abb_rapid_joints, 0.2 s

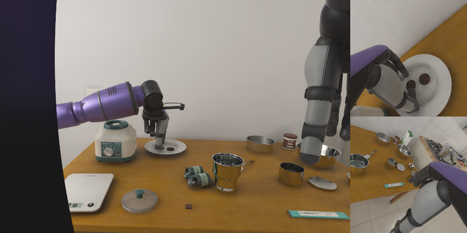R joints 103 39 -82 133 67 -97 90, 611 -158 315, 0 0 -100, 100 0 0, 168, tips 26 -19 216, 37 182 218, 7 183 219, -22 184 213, -49 181 180. L joints 41 45 -34 98 21 -92 67, 832 571 22, 0 0 -100, -74 -67 0, 27, tips 29 -45 196, 29 -120 198, 11 -76 130, -17 -70 116, -37 -69 104. Torso joints 410. Camera 138 -232 439, 68 69 -23, 72 -70 3
T_ROB_R: MoveAbsJ [102.8,39.5,-81.6,132.5,66.7,-97.1,89.9], vmax, fine, tool0;
T_ROB_R: g_MoveTo 168.0;
T_ROB_R: Set_thumb [26.2,-18.5,216.2];
T_ROB_R: Set_index [36.9,182.4,218.3];
T_ROB_R: Set_middle [7.0,183.1,219.3];
T_ROB_R: Set_ring [-21.9,183.8,212.8];
T_ROB_R: Set_little [-49.1,180.8,180.0];
T_ROB_L: MoveAbsJ [41.5,44.7,-33.7,98.1,20.9,-92.4,67.2], vmax, fine, tool0;
T_ROB_L: g_MoveTo 26.7;
T_ROB_L: Set_thumb [28.7,-45.0,195.6];
T_ROB_L: Set_index [28.8,-119.7,198.0];
T_ROB_L: Set_middle [10.8,-76.0,130.3];
T_ROB_L: Set_ring [-17.4,-70.3,115.9];
T_ROB_L: Set_little [-37.1,-68.6,104.3];
Set_torso [410.4];

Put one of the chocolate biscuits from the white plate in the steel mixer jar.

T_ROB_R: Set_thumb [26.1,-18.5,216.2];
T_ROB_R: Set_index [36.9,182.3,218.3];
T_ROB_R: Set_middle [6.9,183.1,219.3];
T_ROB_R: Set_ring [-22.0,183.8,212.8];
T_ROB_L: MoveAbsJ [41.2,44.6,-33.7,97.7,20.7,-91.9,67.2], vmax, fine, tool0;
T_ROB_L: g_MoveTo 26.9;
T_ROB_L: Set_thumb [29.2,-45.2,196.1];
T_ROB_L: Set_index [28.8,-119.7,197.9];
T_ROB_L: Set_middle [10.7,-76.3,130.8];
T_ROB_L: Set_ring [-17.5,-70.2,116.4];
T_ROB_L: Set_little [-36.4,-68.6,104.5];
